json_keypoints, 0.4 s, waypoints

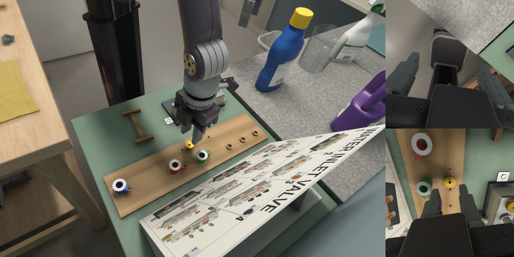R 458 -397 74, 0 0 -100, -95 32 0, 31. L 411 49 186, 0 0 -100, 0 -100 0, 94. Base. Camera 580 -714 536, -22 57 -79, 87 49 11
{"right": {"points": [458.1, -397.0, 193.9, 481.6, -405.2, 73.8, 433.7, -389.3, 74.0]}, "left": {"points": [411.3, 48.4, 305.6, 411.0, -8.4, 185.5, 411.0, 105.6, 185.7]}, "base": [0.0, 0.0, 0.000]}

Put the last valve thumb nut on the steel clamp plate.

{"right": {"points": [458.3, -397.2, 148.2, 480.4, -408.1, 28.0, 434.7, -386.4, 28.3]}, "left": {"points": [410.8, 48.7, 305.8, 410.7, -8.2, 185.7, 410.7, 105.8, 185.8]}}
